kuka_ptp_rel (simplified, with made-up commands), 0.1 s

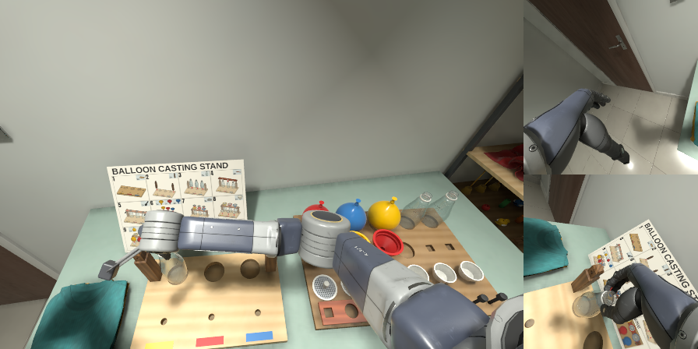R joints -15 59 -72 75 27 -73 47, 436 211 980, 1 -3 -100, 79 61 -1, 24, tips 15 25 125, 24 63 125, 6 64 125, -10 43 56, -22 42 51. L joints 50 95 64 84 -54 -107 -68, 162 683 1245, 0 -1 -100, -60 -80 0, 96, tips 15 12 123, 21 -106 124, 4 -106 125, -13 -107 122, -28 -104 102. Torso joints 681. Base. Camera 114 -8 1545, 71 -10 -70, -13 -99 0

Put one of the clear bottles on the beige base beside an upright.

R: PTP_REL {A1 -0.21, A2 -0.20, A3 -0.07, A4 -0.40, A5 -0.22, A6 0.37, A7 0.08}
R: GRIP(8.1)
